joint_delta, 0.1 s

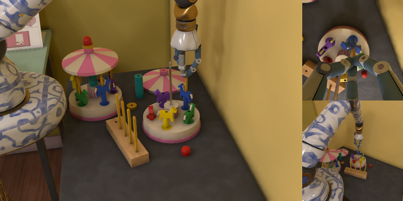R joints 5 47 21 79 -18 57 81, 608 75 174, 0 0 -100, 48 -88 0, 0, tips 0 -4 146, 7 3 147, -6 2 147. Torso joints 571. Base. Camera 339 -945 759, 12 83 -55, 98 -18 -4

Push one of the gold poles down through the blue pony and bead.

R499509498498499495499501t500503498i490497495m510496495 B500500500
